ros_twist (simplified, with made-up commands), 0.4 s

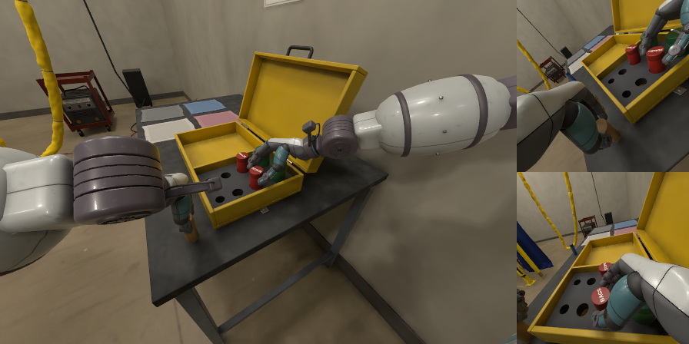R 667 -195 95, -1 71 -71, 100 1 -1, 56, tips 21 20 153, 30 96 154, 6 96 155. L 575 29 85, 1 0 -100, -100 3 -1, 30, tips 21 -32 153, 30 -82 155, 6 -83 155. Base. Head -22 38. Camera 258 -32 440, 73 -29 -62, -37 -93 0

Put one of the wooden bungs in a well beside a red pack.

right_twist: {linear: {x: 0.000, y: -0.001, z: 0.040}, angular: {x: 0.00, y: 0.00, z: 0.00}}
right_gripper: {position: 0.058}
right_thumb: {thumb_x: 0.000, thumb_y: -0.003, thumb_z: 0.000}
right_index: {index_x: 0.000, index_y: 0.000, index_z: 0.000}
right_middle: {middle_x: 0.000, middle_y: 0.003, middle_z: 0.002}
left_twist: {linear: {x: 0.000, y: 0.000, z: 0.000}, angular: {x: 0.00, y: 0.00, z: 0.00}}
left_gripper: {position: 0.016}
left_thumb: {thumb_x: 0.000, thumb_y: 0.000, thumb_z: 0.000}
left_index: {index_x: 0.000, index_y: 0.000, index_z: 0.000}
left_middle: {middle_x: 0.000, middle_y: 0.000, middle_z: 0.000}
cmd_vel: {linear: {x: 0.000, y: 0.000}, angular: {z: 0.000}}
head: {pan: 0.00, tilt: 0.00}
